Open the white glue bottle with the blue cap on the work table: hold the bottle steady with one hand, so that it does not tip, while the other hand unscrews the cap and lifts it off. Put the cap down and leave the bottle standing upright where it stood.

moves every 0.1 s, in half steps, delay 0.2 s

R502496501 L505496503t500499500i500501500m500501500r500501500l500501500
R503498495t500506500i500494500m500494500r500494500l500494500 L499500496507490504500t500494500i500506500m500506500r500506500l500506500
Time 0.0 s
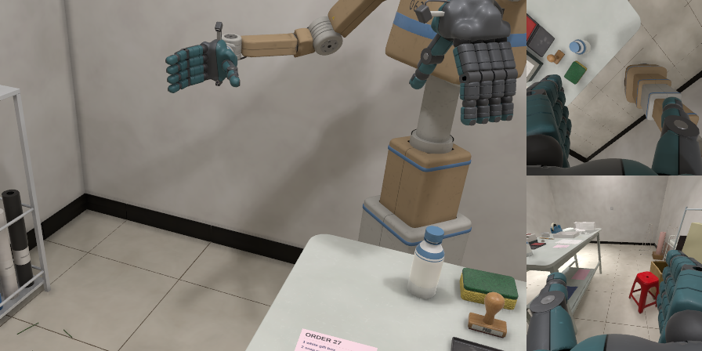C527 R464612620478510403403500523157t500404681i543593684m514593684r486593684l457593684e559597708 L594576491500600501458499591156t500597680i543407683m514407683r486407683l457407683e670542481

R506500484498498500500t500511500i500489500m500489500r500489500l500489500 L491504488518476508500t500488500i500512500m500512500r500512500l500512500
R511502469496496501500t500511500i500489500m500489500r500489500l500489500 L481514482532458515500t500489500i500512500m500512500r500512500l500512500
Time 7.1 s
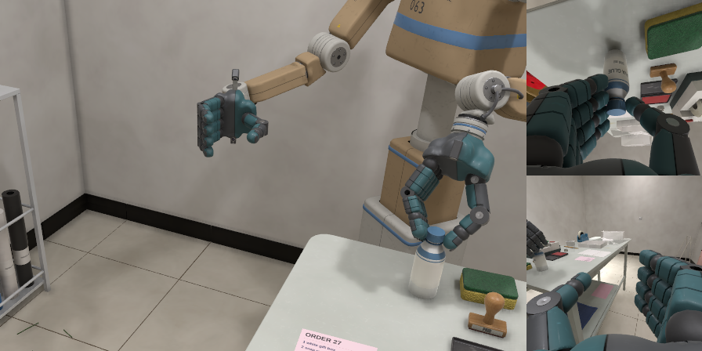C527 R489623542500500400400500500077t500447681i543550684m514550684r486550684l457550684e556597651 L586629455471584454585500447025t500532681i543481684m514481684r486481684l457481684e686581503

Lt500474490m500511496r500511496
Li500511496m500512496r500512496l500511496
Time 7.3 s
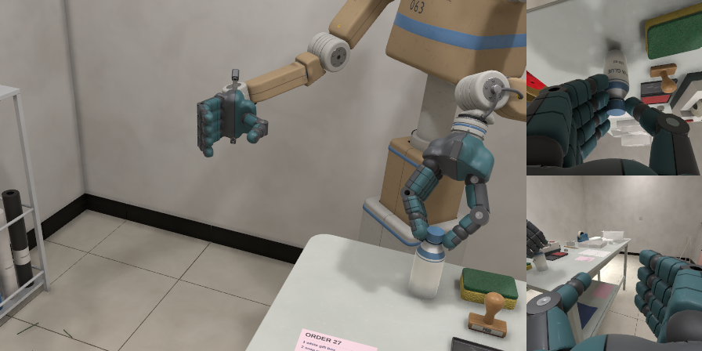C527 R489623542500500400400500500077t500447681i543550684m514550684r486550684l457550684e556597651 L586629455471584454585500447021t500529680i543481684m514481684r486481684l457481684e686581503

hold
Lm500512495r500512495
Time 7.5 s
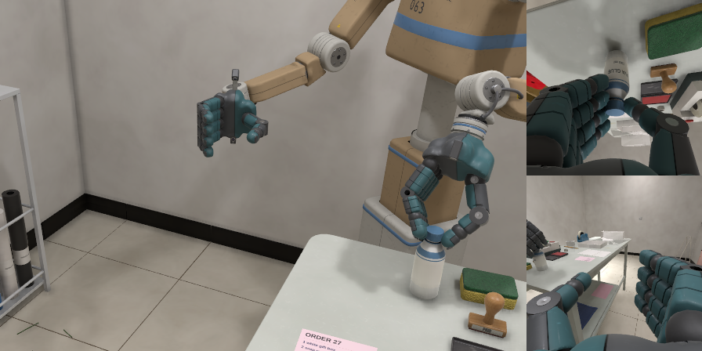C527 R489623542500500400400500500077t500447681i543550684m514550684r486550684l457550684e556597651 L586629455471584454585500447020t500528679i543481684m514481684r486481684l457481684e686581503

hold
hold
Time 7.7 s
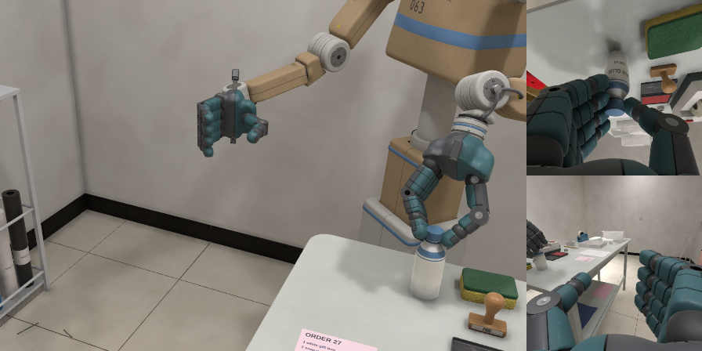C527 R489623542500500400400500500077t500447681i543550684m514550684r486550684l457550684e556597651 L586629455471584454585500447020t500528679i543481684m514481684r486481684l457481684e686581503

L501480504
L501464506
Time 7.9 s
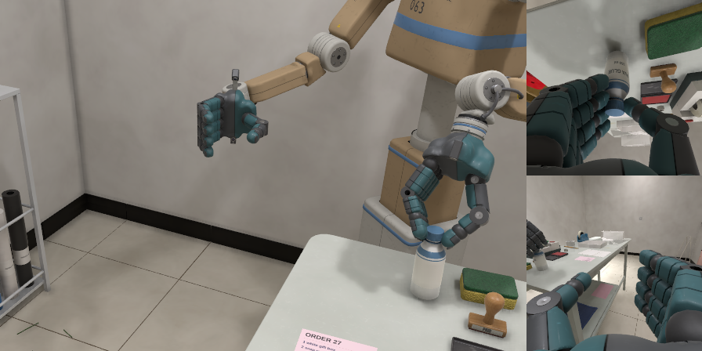C527 R489623542500500400400500500077t500447681i543550684m514550684r486550684l457550684e556597651 L586629455471584454585500447020t500528679i543481684m514481684r486481684l457481683e686581503

L491446513500508500500
L479440524501514498500
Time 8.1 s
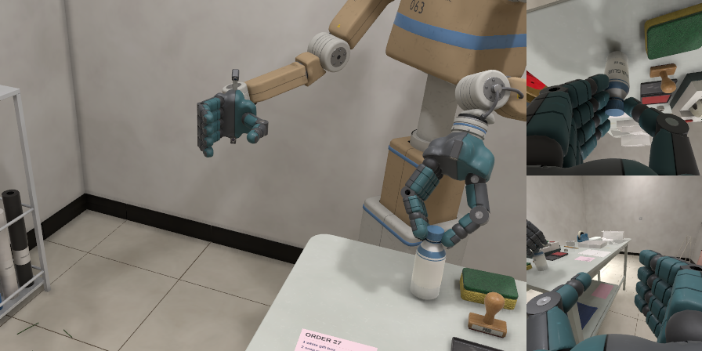C527 R489623542500500400400500500077t500447681i543550684m514550684r486550684l457550684e556597651 L586627455471584454585500447020t500528679i543481683m514481683r486481684l457481683e686579501

L453454544501520498500
L431476564503524497500
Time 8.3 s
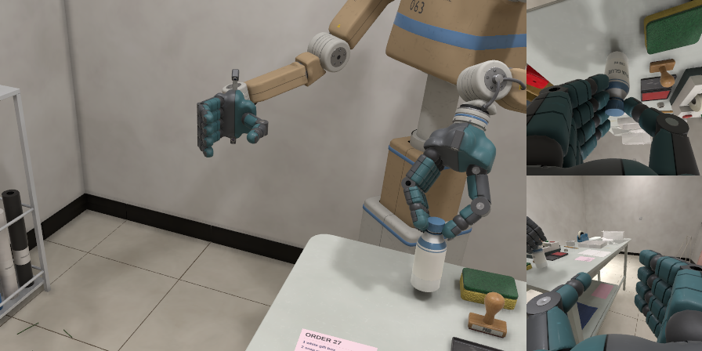C527 R489623542500500400400500500077t500447681i543550684m514550684r486550684l457550684e556597651 L585621456470584455583500444020t500528679i543481683m514481683r486481683l457481683e685575498

L421488572503524497500
L417490575501524498500
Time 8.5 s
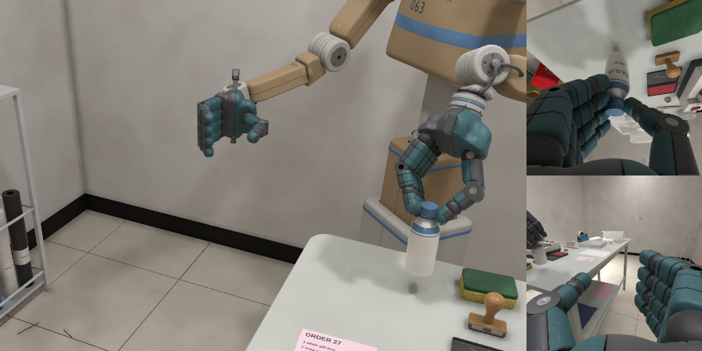C527 R489623542500500400400500500077t500447681i543550684m514550684r486550684l457550684e556597651 L579618462467585459578500437020t500528679i543481683m514481683r486481683l457481683e678581500

L418490571501524498500
L418488569504524499500
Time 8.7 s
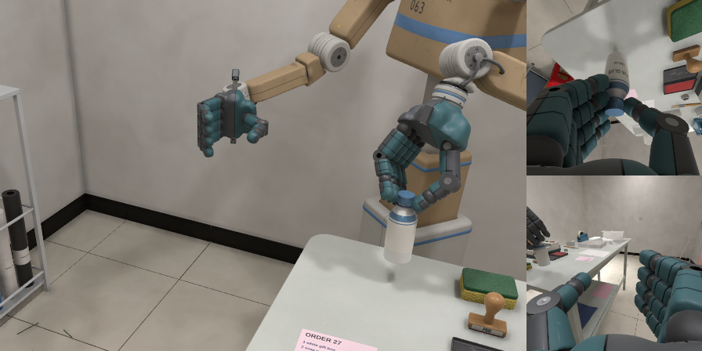C527 R488623542500500400400500500077t500447681i543550684m514550684r486550684l457550684e556597651 L569617469465586463572500431020t500528679i543481683m514481683r486481683l457481683e667589504

L417486565504524499500
L414484562501524498500
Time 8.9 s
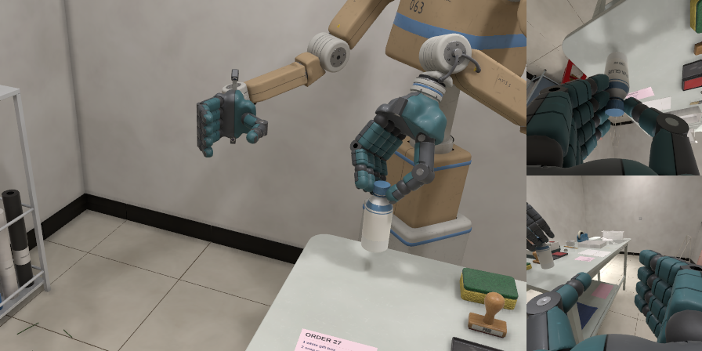C527 R488623542500500400400500500077t500447681i543550684m514550684r486550684l457550684e556597652 L560616477462587467565500424020t500528679i543481683m514481683r486481683l457481683e656595510

L411480558501524498500
L406478555501524498500
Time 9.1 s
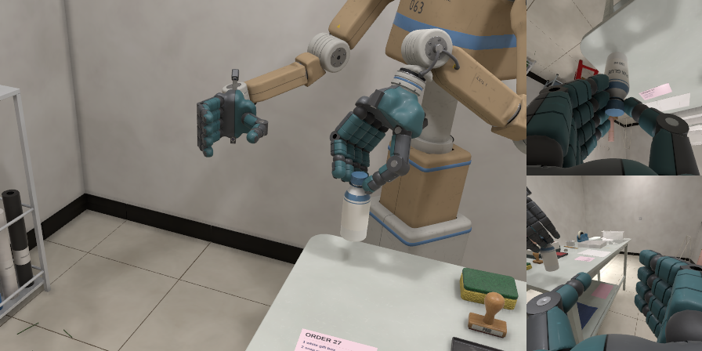C527 R489623542500500400400500500077t500447681i543550684m514550684r486550684l457550684e556597652 L550615483460587472558500418020t500528679i543481683m514481683r486481683l457482683e645598515

L407474551501524498500
L407472549501526498500
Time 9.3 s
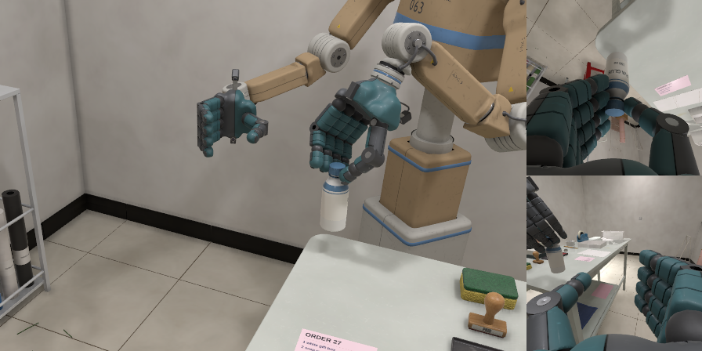C527 R488623542500500400400500500077t500447681i543550684m514550684r486550684l457550684e556597651 L540614490459588476550500413020t500528679i543481683m514481683r486481683l457482683e633599519

L408472545501524498500
L405470543501524498500
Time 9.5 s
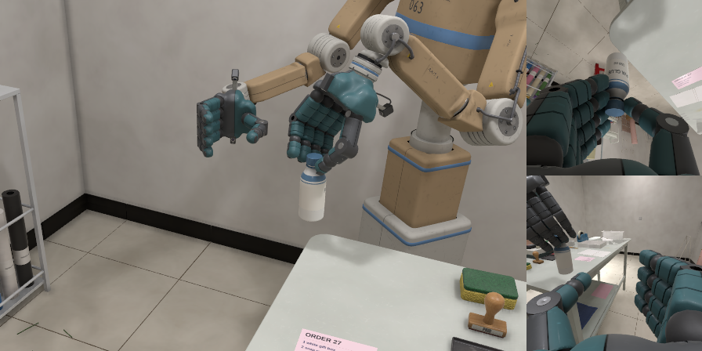C527 R488623542500500400400500500077t500447681i543550684m514550684r486550684l457550684e556597651 L529611495458589481542500409020t500528679i543481683m514481683r486481683l457482683e622596523

L408470547501524498500
L412470554501524498500
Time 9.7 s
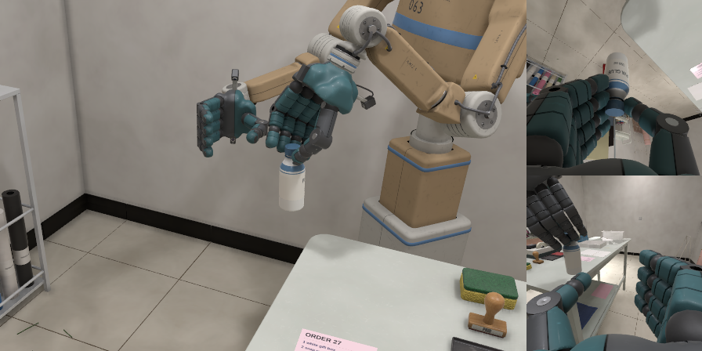C527 R488623542500500400400500500077t500447681i543550684m514550684r486550684l457550684e557597651 L518609499458590486533500405020t500528679i543481683m514481683r486481683l457482683e611592526

L421472566500524498500
L432474578500524498500
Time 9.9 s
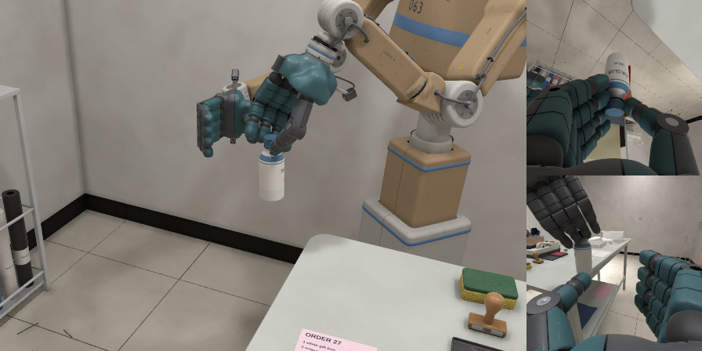C527 R488623542500500400400500500077t500447681i543550684m514550684r486550684l457550684e557597652 L507606504459591490523500403020t500527679i543481683m514481683r486481683l457482683e602587529

L450480590500524498500t500477492m500513495r500513495
L466484597500522498500
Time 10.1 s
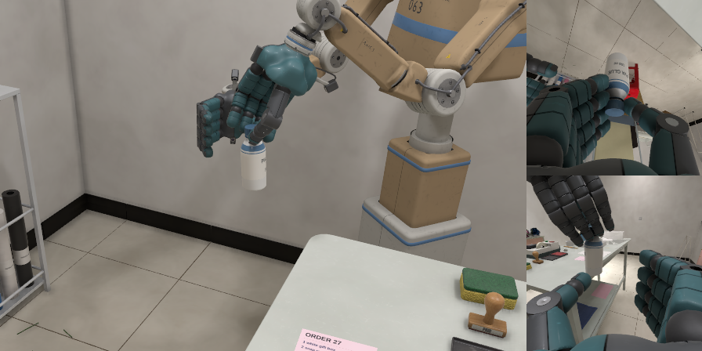C527 R488623542500500400400500500077t500447681i543550684m514550684r486550684l457550684e557597652 L498604512459591494514500401020t500527679i543481683m514481683r486481683l457482683e595582533

L481490591501520498500
L492492578502518500500
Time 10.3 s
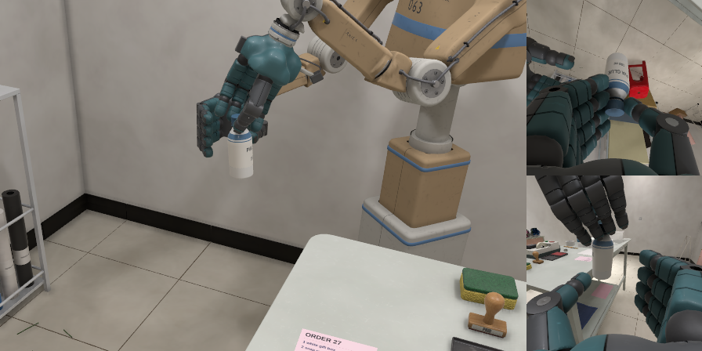C527 R488623542500500400400500500077t500447681i543550684m514550684r486550684l457550684e557598652 L493603522460592498505500400020t500528679i543482683m514482683r486481683l457482683e590581539

L501496555500512500500
L503496538500510500500
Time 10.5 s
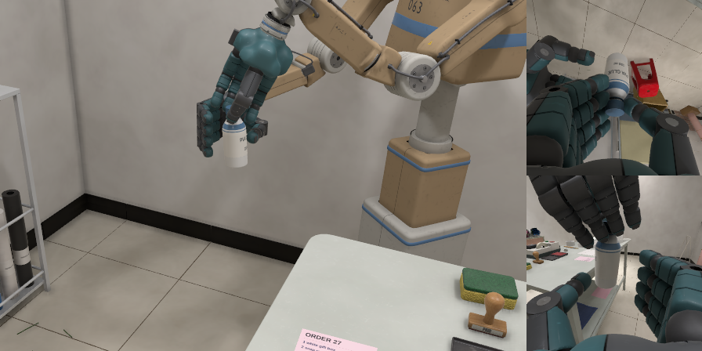C527 R488623542500500400400500500077t500447681i543550684m514550684r486550684l457550684e557597652 L491602532461592501497500400020t500528679i543482683m514482683r486481683l457482683e588581544

L503496522
hold
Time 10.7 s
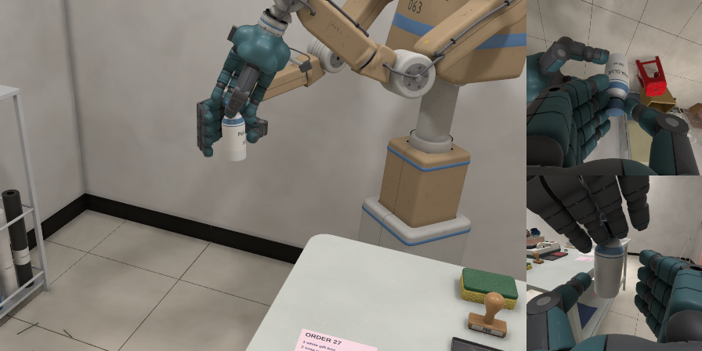C527 R488623542500500400400500500077t500447681i543550684m514550684r486550684l457550684e557597652 L490602537461592502493500400020t500528679i543482683m514482683r486482683l457482683e588581547

hold
hold
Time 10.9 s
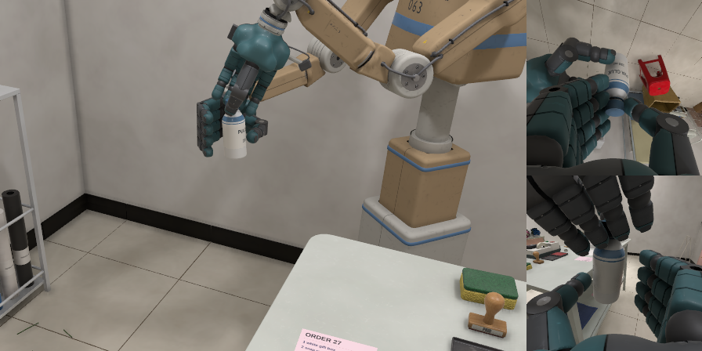C527 R488623542500500400400500500077t500447681i543550684m514550684r486550684l457550684e557597652 L490602539462592503492500400020t500528679i543482683m514482683r486482683l457482683e588581548

hold
hold
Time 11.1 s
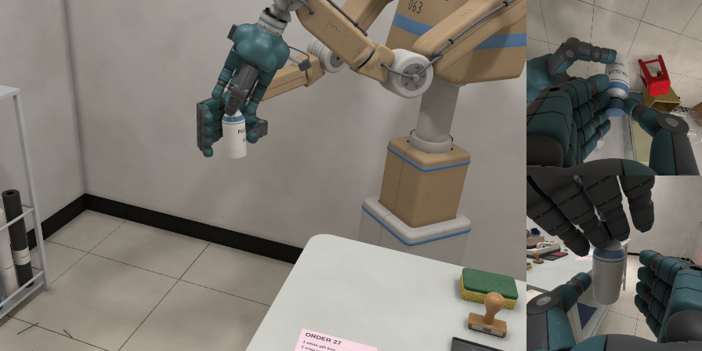C527 R488623542500500400400500500077t500447681i543550684m514550684r486550684l457550684e557597652 L490602539462592503492500400020t500528679i543482683m514482683r486482683l457482683e588581547

L506496499
hold
hold
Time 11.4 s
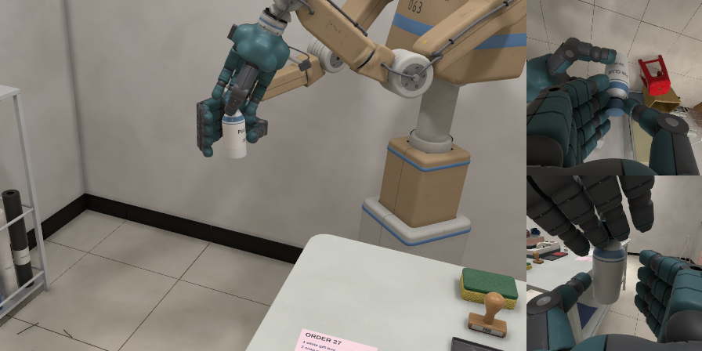C527 R488623542500500400400500500077t500447681i543550684m514550684r486550684l457550684e557597652 L490602539461592503492500400020t500528679i543482683m514482683r486482683l457482683e588581547

hold
hold
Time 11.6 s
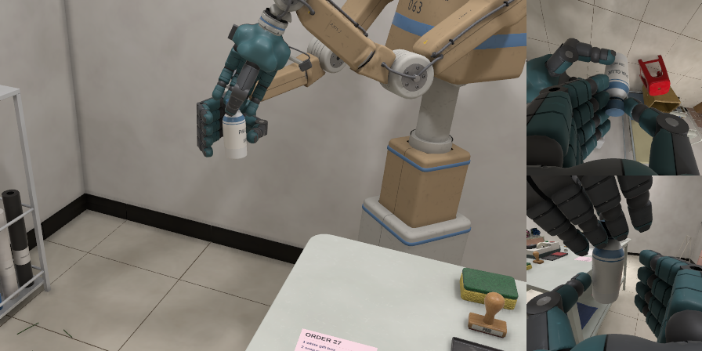C527 R488623542500500400400500500077t500447681i543550684m514550684r486550684l457550684e557597652 L491602538461592503492500400020t500528679i543482683m514482683r486482683l457482683e588581547

R508492498t500505500i500495500m500495500r500495500l500495500 L502496501503500503500
R509488496 L504498501506500509500
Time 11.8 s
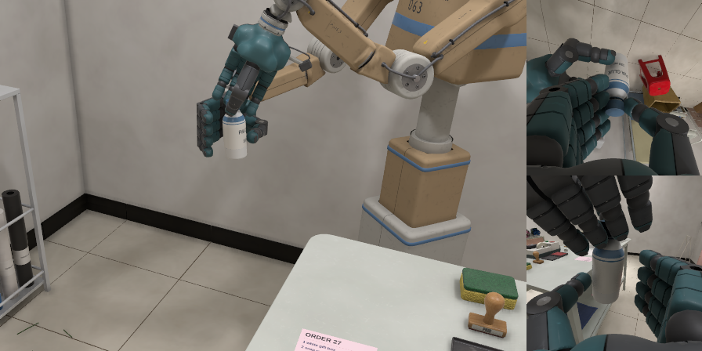C527 R488623542500500400400500500077t500447681i543550684m514550684r486550684l457550684e557597652 L491602538461592503492500400020t500528679i543482683m514482683r486482683l457482683e588581547

R511486493i500495500m500495500r500495500l500495500 L506498501509500510500
R511486493t500505500i500495500m500495500r500495500l500495500 L506496499509500510500
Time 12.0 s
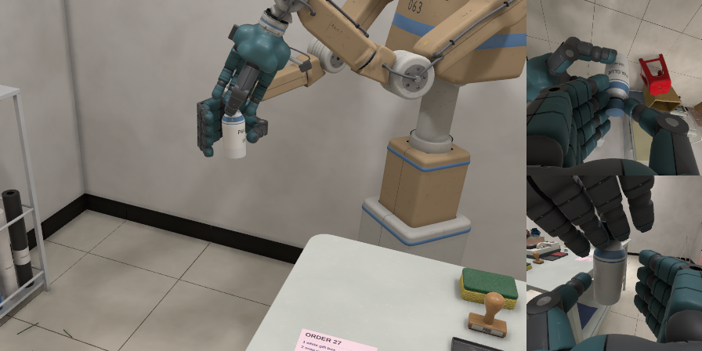C527 R489622541500500400400500500071t500450681i543547684m514547684r486547684l457547684e557598651 L491602539459591505492502400020t500528679i543482683m514482683r486482683l457482683e589583546

Rt500505500i500495500m500495500r500495500l500495500
Rt500505500i500495500m500495500r500495500l500495500
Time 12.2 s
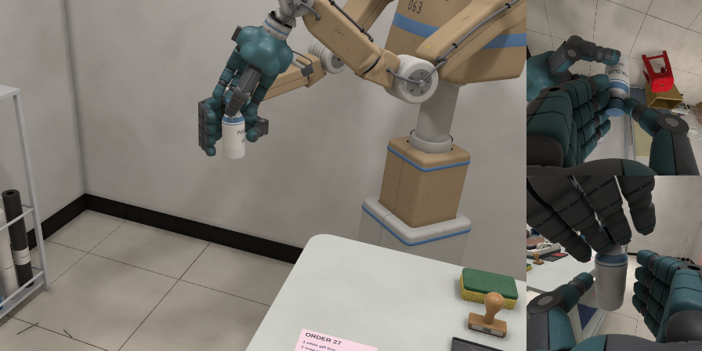C527 R489621540500500400400500500067t500452681i543544684m514544684r486544684l457544684e558598651 L491602538455589508492505400020t500528679i543482683m514482683r486482683l457482683e591585545

Rt500505500i500495500m500495500r500495500l500495500
Rt500505500i500495500m500495500r500495500l500495500
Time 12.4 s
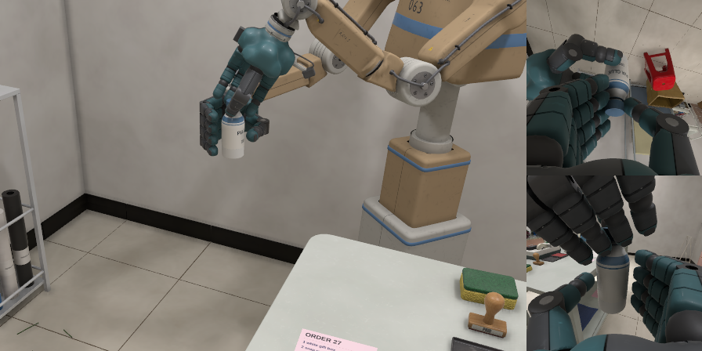C527 R490621540500500400400500500062t500454681i543541684m514541684r486541684l457541684e558598651 L491602538455589509492506401020t500528679i543482683m514482683r486482683l457482683e592585545

Rt500506500i500495500m500495500r500495500l500495500
Rt500506500i500495500m500495500r500495500l500495500
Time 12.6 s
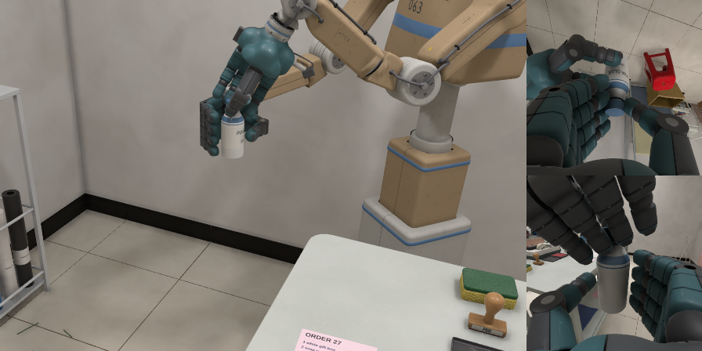C527 R489621540500500400400500500056t500456681i543538684m514538684r486538684l457538684e558598651 L491602538455589509492506401020t500528679i543482683m514482683r486482683l457482683e592585545

Rt500506500i500494500m500494500r500494500l500494500
Rt500506500i500494500m500494500r500494500l500494500
